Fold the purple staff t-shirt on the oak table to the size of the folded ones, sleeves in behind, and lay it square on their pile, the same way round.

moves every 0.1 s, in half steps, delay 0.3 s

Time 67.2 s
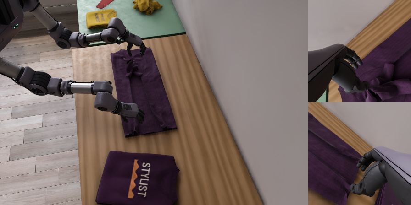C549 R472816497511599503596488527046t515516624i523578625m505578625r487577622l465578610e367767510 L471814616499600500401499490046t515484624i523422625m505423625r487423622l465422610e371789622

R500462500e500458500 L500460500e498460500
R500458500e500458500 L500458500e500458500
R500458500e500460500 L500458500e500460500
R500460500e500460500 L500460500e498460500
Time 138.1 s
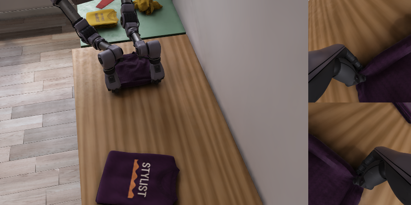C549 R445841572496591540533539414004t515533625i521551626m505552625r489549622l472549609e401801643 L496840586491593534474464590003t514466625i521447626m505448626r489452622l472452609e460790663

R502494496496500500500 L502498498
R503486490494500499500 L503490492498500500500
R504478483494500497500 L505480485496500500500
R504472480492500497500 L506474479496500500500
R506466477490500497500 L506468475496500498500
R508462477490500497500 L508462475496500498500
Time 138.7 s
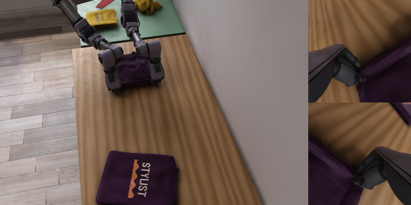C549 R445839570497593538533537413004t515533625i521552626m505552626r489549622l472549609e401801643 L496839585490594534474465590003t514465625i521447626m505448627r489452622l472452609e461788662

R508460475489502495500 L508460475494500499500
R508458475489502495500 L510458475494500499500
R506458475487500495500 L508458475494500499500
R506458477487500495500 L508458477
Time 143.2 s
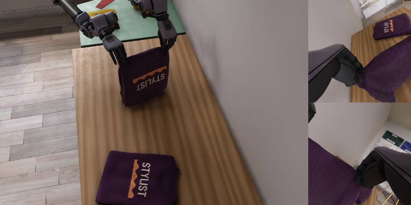C549 R465758536537583459545446429003t516536625i521554627m505553626r489549622l472549609e408780630 L510758563494600502451495587003t514465625i521447626m505448627r489452622l472452609e470735652

R526476483487482489500 L507474513500482500500
R528476483487482489500 L507476513500482500500
R528480483487482489500 L505476512498482498500
R526482483487482489500 L503480512498480498500
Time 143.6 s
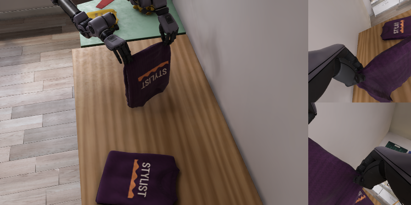C549 R471752532548577457549436441003t516536625i521554627m505553626r489549622l472549609e406777626 L512752565495600500439496579003t513465625i521447626m505447627r489452622l472452609e470735652

R529484485489480489500 L503482512500480500500
R529486485489482489500 L501486510500480500500
R529490485489484489500 L501486510500480500500
R529490485489486487500 L499490510500480500500
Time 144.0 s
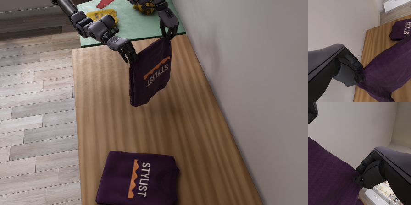C549 R477748529560569458552427455003t516536625i521554627m505553626r489549622l472549609e404772621 L513748568495600498428498569003t513465625i521447626m505447627r489452622l472452609e469735652

R531492485487490487500 L497490510498480500500
R533492487487494487500 L497490510498478500500
R533492491487498489500 L497490510500476500500
R533494491487502489500 L495490509498478500500
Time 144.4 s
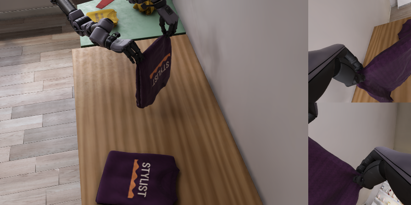C549 R485746526569559459549420467003t517536625i521554627m505553627r489548622l472549609e402766618 L513745570496600496418498557003t513465625i521447626m505447627r489452622l472452609e467735652

R535494490487506489500 L493492509498478500500
R533496493487510491500 L493496507500478500500
R530496495489512491500 L492494505500482500500
R526498497489512493500 L492496505498484500500
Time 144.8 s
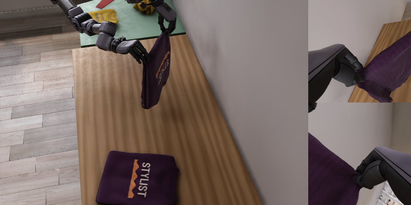C549 R492744523573549453542413475003t517536625i521554627m505554627r489548622l472549609e404759617 L512743572496600494409499542003t513465625i521447626m505447627r489452622l472452609e465734651

R522500498491510495500 L492498505498486500500
R518500498494510497500 L492500505500488500500
R514500499496508498500 L494498503500490500500
R510500501496506498500 L496498502500494500500
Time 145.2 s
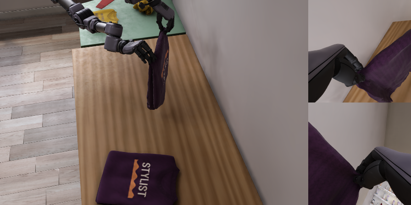C549 R498743522571542444536409478003t517536625i521554627m505554627r489548622l472549609e406754618 L511743573497600493405499531003t513465625i521447626m505447627r489452622l472452609e463733651

R506500499498506498500 L496500502500496500500
L498500500
L500500500500498500500
hold
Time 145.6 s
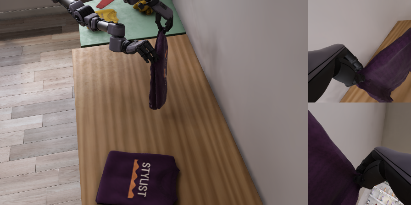C549 R500743522569539439533408479003t516536625i521554627m505554627r489548622l472549609e407751618 L509743573497600493403499525003t513465625i521447626m505447627r489452622l472452609e462733651

hold
hold
hold
L500498500
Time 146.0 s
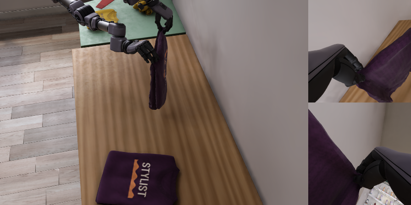C549 R500743522569539439533408478003t516536625i521554627m505554627r489548622l472549609e407751619 L509743573498600493403499524003t513465625i521447626m505447627r489452622l472452609e462733651

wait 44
B504500500
B511498500
R502498498498500500500 B519496501
B527495501
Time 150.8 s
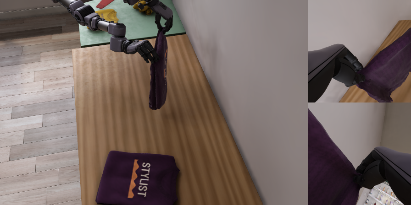C549 R500743522569539439533408478003t516536625i521554627m505554627r489548622l472549609e407751618 L510743573497600493403499525003t513465625i521447626m505447627r489452622l472452609e462732651

B534494501
B541493501
B548491501
B554490501
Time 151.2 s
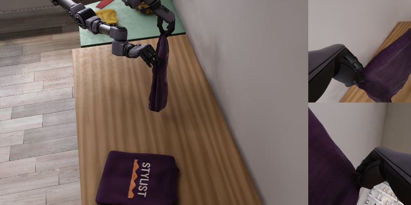C549 R505743509569539439533408479003t516536625i521554627m505554627r489548622l472549609e411751608 L514743561498600493403499524003t513465625i521447626m505447627r489452622l472452609e466733640

B558489502
B563489502
B566488502
B567488502
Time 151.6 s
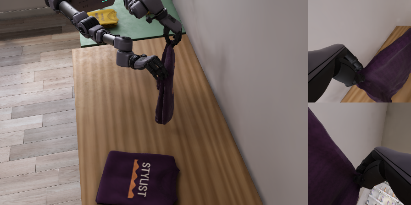C549 R512743490569539439534408479003t516536625i521554627m505554627r489548622l472549609e418751586 L521743541498600493403499524003t513465625i521447626m505447627r489452622l472452609e473732619

B568488502
B570487502
B570487502
B568488502
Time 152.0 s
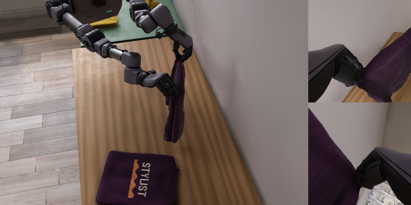C549 R523744462569539439534408479003t516536625i521554627m505554627r489548622l472549609e429751558 L531743514498600493403499523003t513465625i521447626m505447627r489452622l472452609e483732591

B566488502
R500500500 B561489502
B558489502
B552490501
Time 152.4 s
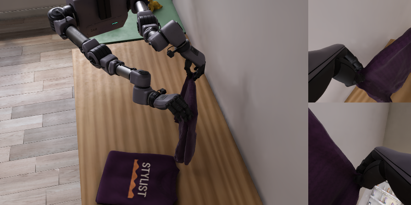C549 R534743434570539440534408480003t517536625i521554627m505554627r489548622l472549609e439751529 L542742486498600493403499523003t513465625i521447626m505447627r489452622l472452609e493732563

B546492501
B540493501
B532494501
B525495501
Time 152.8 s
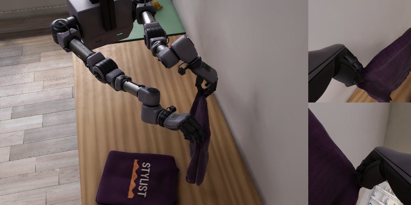C549 R543743410570539440534408480003t517536625i521554627m505554627r489548622l472549609e447751506 L551743462498600493403499522003t513465625i521447626m505447627r489452622l472452609e502732540

B515498501
hold
hold
hold
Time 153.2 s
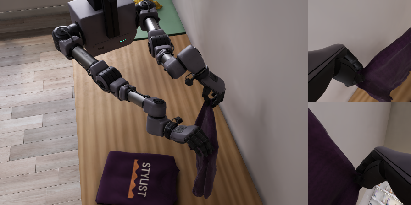C549 R547743401570539440534408480003t517536625i521554627m505554627r489548622l472549609e451751496 L555742453498600492402499522003t513465625i521447626m505447627r489452622l472452609e506732530

hold
hold
hold
hold
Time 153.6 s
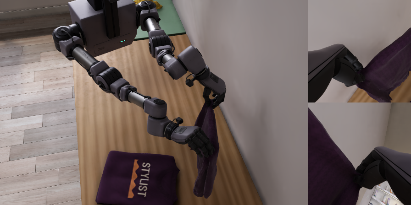C549 R547743402570539440534408480003t517536625i521554627m505554627r489548622l472549609e451751496 L555743454498600493402499522003t513465625i521447626m505447627r489452622l472452609e506732530

hold
hold
hold
R500500500 L500500500
